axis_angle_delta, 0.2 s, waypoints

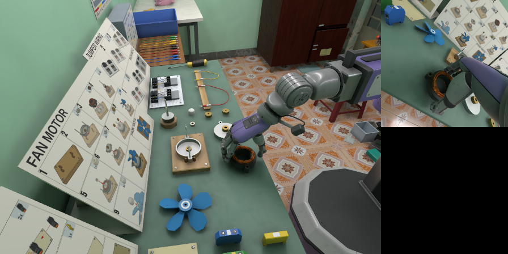R 657 86 27, 0 0 -100, 100 1 0, 87, tips 15 -4 122, 21 98 121, 4 99 123, -13 99 120, -28 97 101. Base. Camera 816 528 538, -2 -76 -65, -99 9 -7

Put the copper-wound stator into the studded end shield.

position: 0.0 0.0 0.0; gripper: 7.5; thumb: 0.0 0.8 0.0; index: 0.0 -0.8 0.2; middle: 0.0 -0.7 0.0; ring: 0.0 -0.7 0.0; little: 0.0 -0.7 0.3
